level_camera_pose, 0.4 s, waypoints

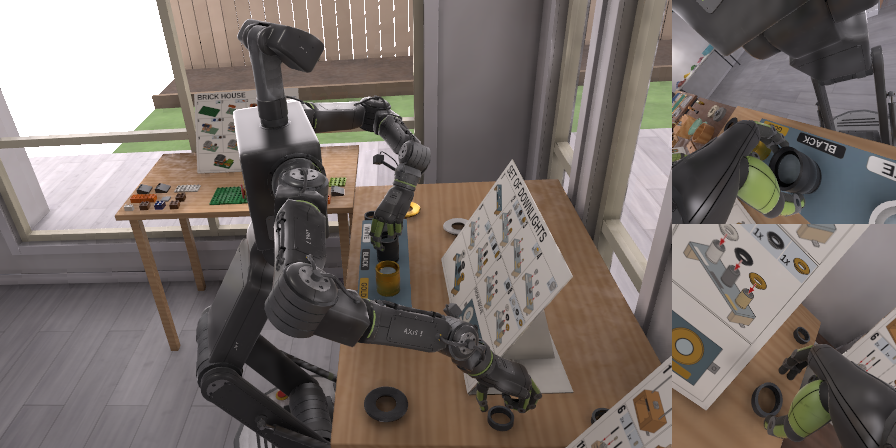R 249 883 740, -1 100 0, 100 1 3, 58, tips 15 10 124, 24 83 125, 6 83 125, -10 40 66, -21 39 60. L 69 807 1229, 1 100 1, 65 -2 76, 63, tips 15 -8 125, 24 -86 126, 6 -85 125, -10 -41 64, -21 -39 58. Base. Camera 1752, -4 52 85, 100 8 0
R562721435499600500600501503058t500500500i500500500m500500500r500500500l500500500 L517702557501600501565498576063t500500500i500500500m500500500r500500500l500500500 B500500500

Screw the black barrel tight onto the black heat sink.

Rm500501500 L517702557500600502493498600062l500500501
